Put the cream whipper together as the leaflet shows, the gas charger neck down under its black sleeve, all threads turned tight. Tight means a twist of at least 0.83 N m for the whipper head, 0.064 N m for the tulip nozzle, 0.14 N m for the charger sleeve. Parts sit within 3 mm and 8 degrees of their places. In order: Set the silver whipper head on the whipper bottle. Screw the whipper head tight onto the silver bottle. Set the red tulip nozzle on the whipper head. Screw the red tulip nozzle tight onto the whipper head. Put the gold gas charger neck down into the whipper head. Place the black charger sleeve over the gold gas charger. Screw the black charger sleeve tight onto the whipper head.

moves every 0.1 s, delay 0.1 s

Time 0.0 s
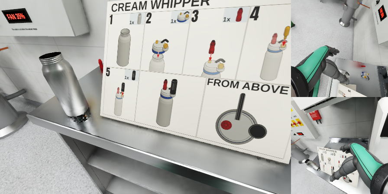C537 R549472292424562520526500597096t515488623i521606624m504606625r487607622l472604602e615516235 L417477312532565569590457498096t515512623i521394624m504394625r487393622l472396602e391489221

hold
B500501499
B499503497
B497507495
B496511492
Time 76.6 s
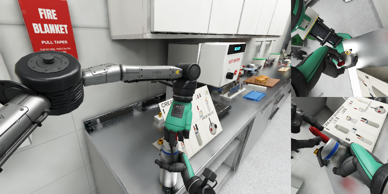C523 R516606351411505545545498589035t516514624i521568624m504561624r488564620l473581609e580608231 L527577348520592533547461579027t515474624i524432625m506432626r490460566l478461559e459518312

L500499500499504501500
L500500500500506501500t500496500i500505500m500506500
L500500500500510500500t500496500i500504500
L499500501500519500500e499497498
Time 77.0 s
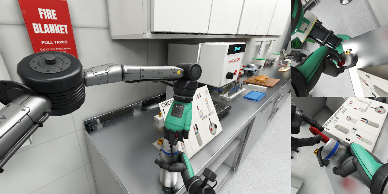C523 R516606351411505545545498589035t516514624i521568624m504561624r488564620l473581609e580608231 L527577348523592531555462574017t515470624i524438626m506438626r490460566l478461559e459518312

L498500501501529500500t500497499i500502499m500503498
L497500502501540500500t501491497i499505498m500506497r500499498l501500498
L498499503501548500500t501486495i499507497m500507496r500500497
L498499504501551500500t501486495m500507497l501499497
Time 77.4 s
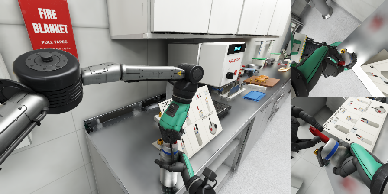C523 R516606352411505545545498589035t516514624i521568624m504561624r488564620l473581609e580608231 L526577348534592517583462541014t516468624i524439625m506439625r490460565l479461558e459517312

L499499504501552499500t500485495i499507498m500508497r500500497e490496500
L500499503501553499500t500484495i498508498m500509497r500500497l501500498e488496500
Rt498512500 L501500503501553500500t500487496i499507498m500508497r500500497l500500498
L502500503501553500500t500489496i499506498m500507497r500500497l500500498
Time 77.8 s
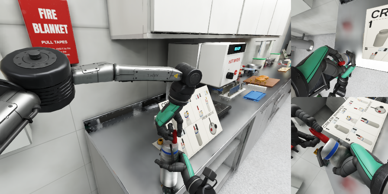C523 R517606352411506545545498589035t516514624i521568624m504561624r488564620l473581609e580608231 L526577348536593488587462469013t516467623i523439625m506439625r490460561l479460555e454516312

L503500503501553499500t499490497i499505498l500500498
L503499502501552499500t499491498i499504499m500506498r500499497l500499498e486500500
L503499501501552499500m500505498l500499498
L504499501501553499500
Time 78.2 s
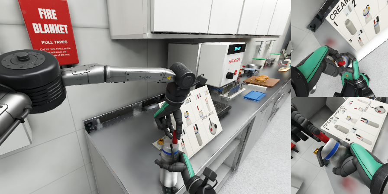C523 R517606351411506545545498589037t516513624i521568624m504561624r488564620l473581609e580608231 L527577349516593467540463416013t516468624i524439625m506440625r490459558l479459553e449517312

L504499500500553499500t499492498r499499499l500499499
L504499499501553499500t499493498i499503499m500505498l500499499
L504499498501552499500t499494498m500504498
L503499498501552499500t499495498r500499499e496508502
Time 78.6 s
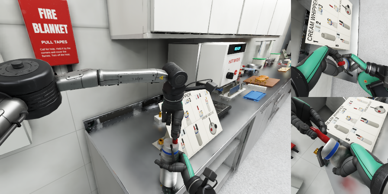C523 R517606351411505545545498589037t516513624i521568624m504561624r488564620l473581609e580608230 L527577349484593467459463416013t515468624i523439625m506439625r490458557l478458551e444522314

L503499498501549499500i500503499r500498499
L502499498500531500500t500494498
L500498499500511500500t500491498i500504499
Lt500489497i499505499m500505498
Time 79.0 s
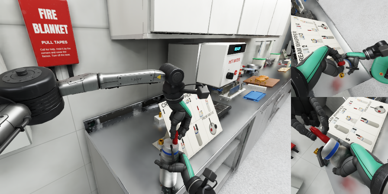C523 R517606351411505545545498589037t516513624i521568624m504561624r488564620l473581609e580608231 L528577349470593478426463444014t515468624i524439625m505440625r490457556l478458551e444524315

Lt500488496i499505498m500506497
L500499499
Lt499494498i499503499m501504499
L500499500499498500500t500497499i500501499m500502499
L500499500499494500500t500499500i500500501m500500501
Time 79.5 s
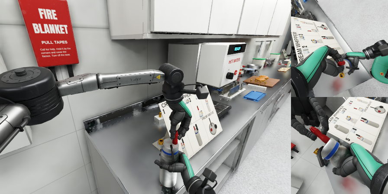C523 R516606351411505545545498589037t516513624i521568624m504561624r488564620l473581609e580608231 L527577349471593478426464444013t515468624i524439625m506440625r490457556l478458551e444525315

L500499500500485500500t500501500i500499500m500499500
L499499501500473501500t500501500i500498500m500498500
L498499501499464501500t501502500i500498500m500497500
L498499501499461500500t501502500i500497500m500496500
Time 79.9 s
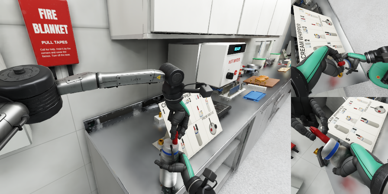C523 R516606351411505545545498589037t516513624i521568624m504561624r488564620l473581609e580608231 L527577349477593472441463428017t515470624i524438625m506439625r490457556l478458551e444523314

Rt500514499r500499500 L497500501499461500500t501503500i500496500m500496500
L497500500499461500500
L498500500500470501500t500501500i500497500m500497500r500500503l500500502
L499500500500486501500t500501500r500502506l501502505
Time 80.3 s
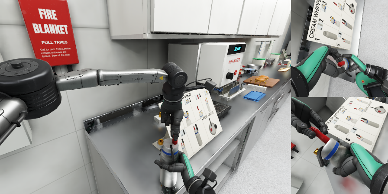C523 R516606352411505545545498589036t516514624i521568624m504561624r488565621l473581609e580608231 L527577349497593463490463408024t516473624i524434625m506434625r490457556l478458551e445520313

Lr500501504l501503505
Lr500502505l501502505
L500499500500500500500r500501504l500500503
Lm501500500r500502503l500500502
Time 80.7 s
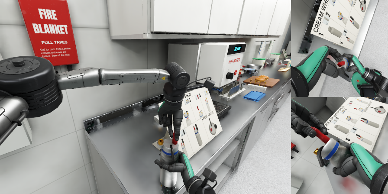C523 R516606352411505545545498589036t516514624i521568624m504561624r488565621l473581609e580608231 L527577349501593463502463407026t516474624i524433625m506432625r490458561l479461556e445520313

Lr500500502l500500502
Lt500496500i500504500m500505500r500500502
L499500499500501500500m500505500
Li500504500m500505500
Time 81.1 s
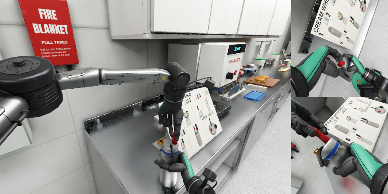C523 R516606351411505545545498589036t516514624i521568624m504561624r488565621l473581609e580608231 L527577349501593463502463407023t516472624i524434625m506435625r490460565l478461559e446520313

L500500500500502500500t499497500i500504500m500505500
L500500500500504500500t499497500i500504500
Rr500497499l500497501 L500500500500507500500m500501500
L501500499500511500500t501491498i499503499m500505498r500500499l500500499e499498499
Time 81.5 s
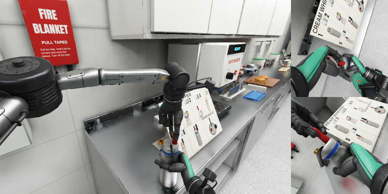C523 R516606351411505545545498589036t516514624i521568624m504561624r488565621l473581609e580608231 L527577349499593463496463407015t515470624i524439625m506439626r490460566l479461559e445520313

L501500499501515500500t502482494i498507497m499509496r500500497l500500497
Rt500513499l500498500 L501499499501517500500t501482493i498508497m499509495l501500497
L501499500500518500500t500483494i499509497m500510495r500500497
L501499500500518500500t499485495r500500497l501499498
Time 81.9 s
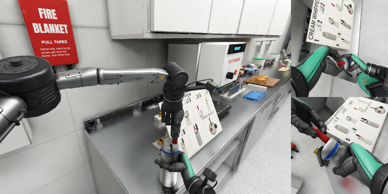C523 R517606351411505545545498589036t517514624i521568624m504561624r487564621l472581609e580608231 L527577349489593465474464411012t517467624i523439625m505439625r490460563l479461557e444520313

L501499499500518499500t499482494i499510497m500512495l501499498
L502499499500518499500t499479493i498511497m499513495r500500497l500500498
L501499499499518500500t499478491i498512496m499513494r500500497l500500498
L501499499499518500500t498479492i498511496m500511495l500500498
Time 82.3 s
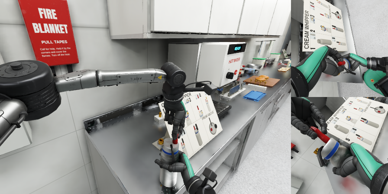C523 R517606351411505545545498589036t517514624i521568624m504561624r487564621l472581609e579608230 L527577349480593470451464421011t518467624i524440625m505441625r490460560l479460554e444522314

Rl501497500 L502499499500518500500t497481493i498509496m501510495r500499497l500499498
L501499498500518500500t496483494i498509497m501509496l500499498
L501499498499518500500t495485494i499509497m501508496
L501499498499514499500t494486495r500499499l500499499
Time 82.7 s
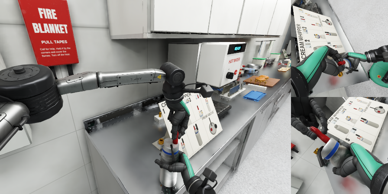C523 R517606351411505545545498589036t517514624i521568624m504561624r487564621l473580609e579609230 L527577349472593476431463437011t519467624i524439625m506441625r490459557l478459552e444524314

L501499499500507499500i499509497m500507496
Lt493487495r499499499
hold
L500499499499500500500
Lt497493498i499504499m500503499
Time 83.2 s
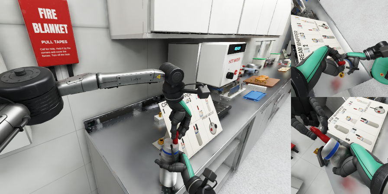C523 R517606351411505545545498589036t517514624i521568624m504561624r487564621l473580609e579609230 L527577349471593478427464441011t518467624i524440625m505442625r490458556l478458551e444525315

Lt501500500i500499500m501500500r501500500
Lt501501500m500499500
Rt498512500 Lt500501500i500498500m500498500
Lt499502500i500498500m500497500
Lt500502500i500497500m500497500
Lt499507500i500494500m500491500r499500503l500502502
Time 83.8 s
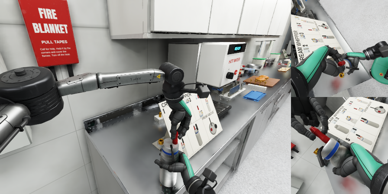C523 R516606351411505545545498589037t516513624i521568624m504561624r487564621l473580609e580608231 L527577348471593478427464442017t518470624i524437625m505439625r491458556l478458551e444525315

Lt498506500i500494500r499501504l500501503
Lm501494500r500503505l501502506
Lt498501500r500501506
Ll500500503
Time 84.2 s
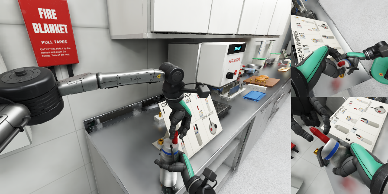C523 R516606351411505545545498589037t515513624i521568624m504561624r487564621l473580609e580608231 L527577348471593478427463442030t516476624i524431625m506431625r490460561l479460556e444525315

Lt499500500r500499503l500500502
Lr500500502l500500502
Rt500514499r501498499 Lr500500502
hold
Rt500507500i500496500r500499500l500499500 L500497500l500501501
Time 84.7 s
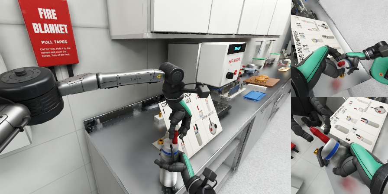C523 R516606351411505545545498589036t516513624i521568624m504561624r488564620l473580609e580608231 L527577348471593478427463442030t515476624i524430625m506431625r490460566l478460559e444525315

Rt500499500i500499500r499500500l499500500 L500493500
Rt500498500i500501500m500501500r499501500l500501500 L500489499
Rt500499500i500501500m500502500r500502500l500502500 L500486499
Rt500499500i500502500m500503500r500503500 L499484500
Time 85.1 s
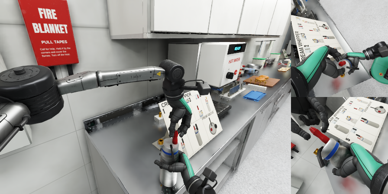C523 R516606351411505545545498589040t516510624i521569624m504561624r487565621l472581609e580608231 L528574348471593478427463442030t515476624i524430625m506431625r490460566l478461560e444524314

Rt500498500i500502500m500504500r500503500l501502500 L499483500
Rt500493500i500511501m500514501r500512501l500508500 L497482501500499500500e500490497
Rt499488500i500519500m500519501r500517501l500513498 L494483503501498501500
Rt499482499i500524500m500524501r500523501l500513496 L490485506502495501500
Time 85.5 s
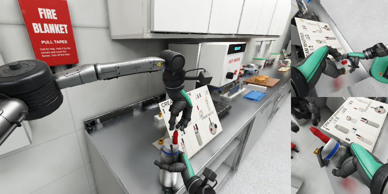C523 R516606351411505545545498589048t516507624i521574625m504567624r487570621l473586609e580608231 L527567348471593477428463441030t515476624i524430625m506431625r490460566l478461560e444520314

Rt500484499i500520500m500524500r500520500l500512494 L485488509502493501500
Ri500512501m500523500r500522500l501510494 L482489510503492501500
Ri500506500m500516500l500508496 L482490510503491501500
Ri500505499r500509499l499506497 L483490510503491501500
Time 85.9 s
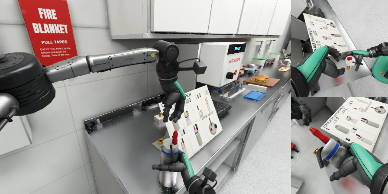C523 R516606351411505545545498589096t515487623i521602625m504601626r487601622l473600604e580608231 L520561353472594478435465432030t515476624i524430625m506431625r490460566l478461560e440517312

L483490510503492501500
R506499497l499501499 L484491510502492501500
R517498491 L485491509502492501500
R527496486 L486491508503493501500
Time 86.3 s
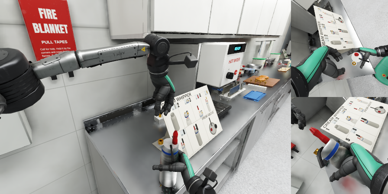C523 R517606351411506545545498589096t515487623i521606624m504606626r487606621l472605602e581608230 L514557357474594478444467424030t515476624i524430625m506431625r490460566l478461560e437516311

R533495483l500499501 L488493507502494501500
R535496482 L490494506502495500500
R534496483 L491494505502496500500
R529495487l500501500 L492495505501496501500
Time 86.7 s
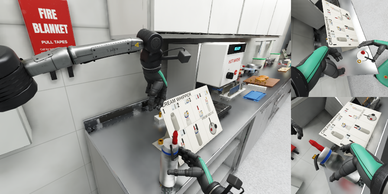C523 R533604343411506545545498589096t515487623i521606624m504606626r487606621l472604603e597601222 L508554360476595479452470417030t515476624i524430625m506431625r490460566l478461560e433514310

R521494495501500498500 L493497504501497501500
R513495500501501497500 L496498503501498500500
hold
R500500500500500500500 L499499500
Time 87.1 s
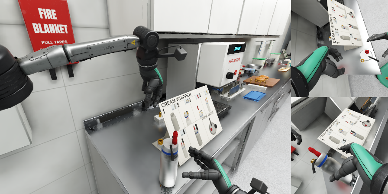C523 R541602341412507546546496589096t515487623i521606624m504606626r487606621l472603603e603597220 L505552362476595480456471415030t515476624i524430625m506431625r490460566l478461560e433514309

hold
hold
B500501499
B499504494
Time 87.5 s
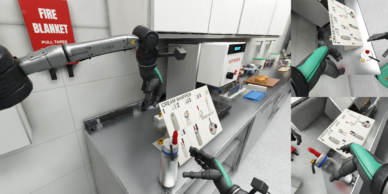C523 R541602341411507546546496589096t515487623i521606624m504606626r487606621l472603603e603597220 L505552362476595480456471415030t515476624i524430625m506431625r490460566l478461560e432514309

B497509488
B496514481
R498499499 B495518475
B493522469
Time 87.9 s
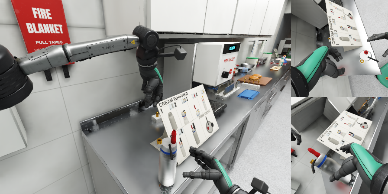C523 R541602341411507546546496589096t515487623i521606624m504606626r487606621l472603603e604597221 L505552362476595480456471415030t515476624i524430625m506431625r490460566l478461560e432514309

R499500500 B492526463
B492530457
B491534452
B490538447
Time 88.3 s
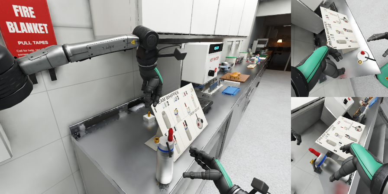C523 R541602341411507546546496589096t515487623i521606624m504606626r487606621l472603603e605596222 L505552362476595480456471415030t515476624i524430625m506431625r490460566l478461560e432514308

B490541443
B489544439
B488546436
B488548432
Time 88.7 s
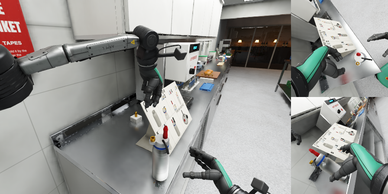C523 R541602341411507546546496589096t515487623i521606624m504606626r487606621l472603603e603596220 L505552362476595480456471415030t515476624i524430625m506431625r490460566l478461560e432514309

B488550430
B487552428
B487552427
B487553426
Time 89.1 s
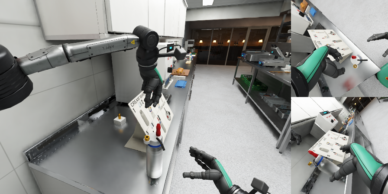C523 R541602341411507546546496589096t515487623i521606624m504606626r487606621l472603603e603596220 L505552362476595480456471415030t515476624i524430625m506431625r490460566l478461560e433514310

B487553426
B487553426
B488552427
B488551429
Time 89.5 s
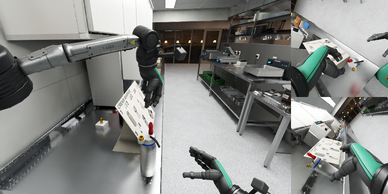C523 R541602341411507546546496589096t515487623i521606624m504606626r487606621l472603603e603596220 L505552362476595480456471415030t515476624i524430625m506431625r490460566l478461560e433514310

B488549431
B488547434
B488545437
B489543441
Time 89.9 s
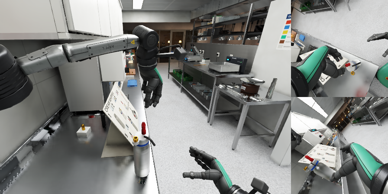C523 R541602341411507546546496589096t515487623i521606624m504606626r487606621l472603603e606596223 L505552362476595480456471415030t515476624i524430625m506431625r490460566l478461560e433514308

B490540445
B490536449
B491532454
B492529460
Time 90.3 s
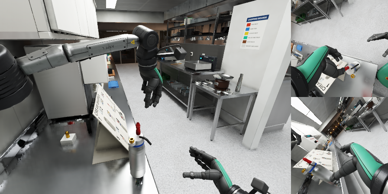C523 R541602341411507546546496589096t515487623i521606624m504606626r487606621l472603603e604597220 L505552362476595480456471415030t515476624i524430625m506431625r490460566l478461560e433514309

B493525465
B494520471
B495516477
B497511484
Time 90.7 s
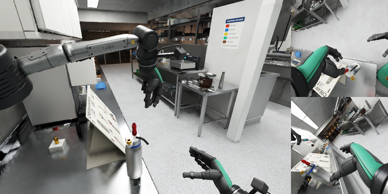C523 R541602341411507546546496589096t515487623i521606624m504606626r487606621l472603603e604597220 L505552362476595480456471415030t515476624i524430625m506431625r490460566l478461560e433514309

B498507490
hold
hold
Rt500502501i500498501m500498500r500498500l499500500 L498499500500499501500t500501500i500499500m500498500
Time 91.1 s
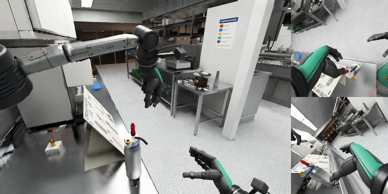C523 R541602341411507546546496589096t515487623i521606624m504606626r487606621l472603603e603597220 L505552362476595480456471415030t515476624i524430625m506431625r490460566l478461560e433514309

R498500501500499500500 L485498501502494503500t500503500i500497500m500497500
R494500502500498500500m500499500l500501500 L468496503504489506500
R491499504500497500500 L454495505505484509500
R489499504500496500500 L446495506505480511500
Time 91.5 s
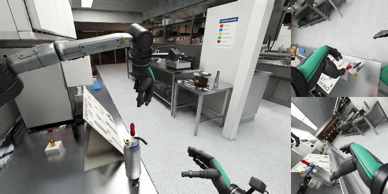C523 R539602342410507544543496590096t515489624i521604625m504604626r487604621l472603603e604595223 L493551363471594480472472408036t515479624i524428625m506428625r490460566l478461560e427513307

R488500505499496501500 L443495507505478511500
R487500506499495501500 L443496509506478511500
R485500507500494500500 L443498511505477511500e485497491
R485500507500494500500 L443501513505476510500
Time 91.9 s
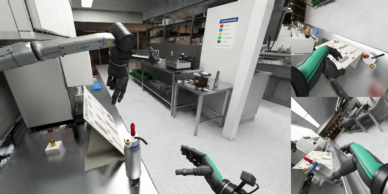C523 R534602344408506538538497593096t515489624i521604625m504605626r487604621l472603603e606592228 L471549366465591478504478403036t515479624i524427625m506428625r490460566l478461560e420512304

R484500507499494501500 L443504516505474509500
R483500508499494500500 L443506518504473509500
R484500508500494500500 L443508519504473508500
R485500507500494500500 L444511519505474507500
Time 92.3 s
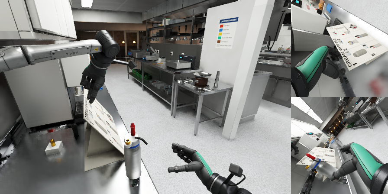C523 R526602347404506528528498596096t515489624i521604625m504605626r487604621l472603603e607584241 L443551374464588469548489413036t515479624i524427625m506428625r490460566l478461560e416514303

R484500507499494500500 L445516518507475504500
R483500507499494500500 L447521516509476502500
R483500507499494500500 L449528513511478499500
R484500507499494500500 L452534510512480497500
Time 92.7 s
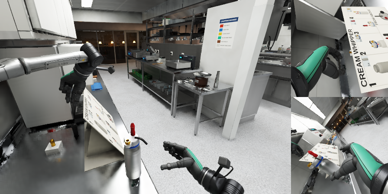C523 R518602350402505519519499598096t515489624i521604625m504605626r487604621l472603603e605578251 L420560381474592469576500435036t515479624i524427625m506428625r490460566l478461560e412519303

R485500507500494501500 L455538507514483495500
R486500506500495501500 L458540505516485493500
R487500505500496500500 L460542504517486492500e474517484
R489500505500496500500 L461542504517486493500
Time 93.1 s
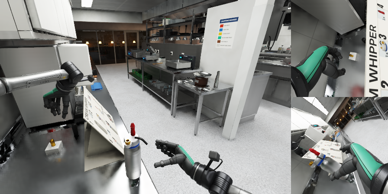C523 R512603353401504511511499599096t515489624i521604625m504605626r487604621l472603603e601573259 L402578384489598487589504455036t515479624i524427625m506428625r490460566l478461560e402528298

R490499504500496500500 L461542504516486493500
R490499504499496500500 L461543504516486492500
R491500504499497500500 L464541504515487493500
R493500504500498500500 L469538503513489494500
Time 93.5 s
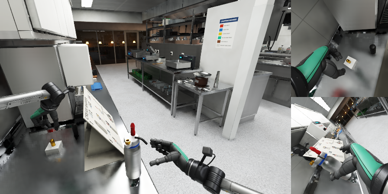C523 R508602355400504505505500600096t515489624i521604625m504605626r487604621l472603603e597570264 L385597387501600509597502475036t515479624i524427625m506428625r490460566l478461560e395535292

R495500502500498500500 L481531503508493496500
R496500502500498500500 L493523502504497499500
R498500501 L500512501
hold
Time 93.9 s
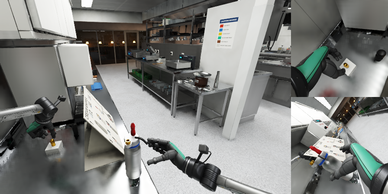C523 R506602356400504503503500600096t515489624i521604625m504605626r487604621l472603603e595569266 L380608388503598517598500481036t515479624i524427625m506428625r490460566l478461560e394539292

L500499500
hold
L500500500
hold
